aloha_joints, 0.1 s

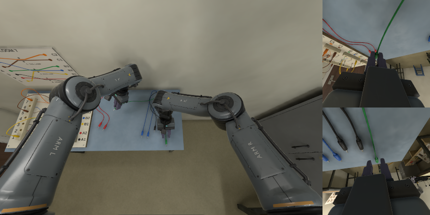R joints 71 -3 -124 59 -67 26 151, 355 -28 45, -50 -3 -87, 7 -100 0, 26. L joints 83 0 -147 47 -73 33 87, 514 263 116, -33 37 -87, -76 -65 0, 11. Torso joints 574. Base. Head 0 69. Camera 216 0 861, 36 0 -93, 0 -100 0
[1.457, 0.003, -2.571, 0.815, -1.270, 0.576, 1.519, 0.11, 1.243, -0.054, -2.157, 1.030, -1.174, 0.452, 2.627, 0.27, 0.574, 0.000, 0.000, 0.000, 0.000, 1.200]

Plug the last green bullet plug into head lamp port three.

[1.457, 0.002, -2.572, 0.815, -1.271, 0.576, 1.519, 0.00, 1.199, -0.025, -2.126, 1.073, -1.166, 0.380, 2.651, 0.27, 0.574, 0.000, 0.000, 0.000, 0.002, 1.200]
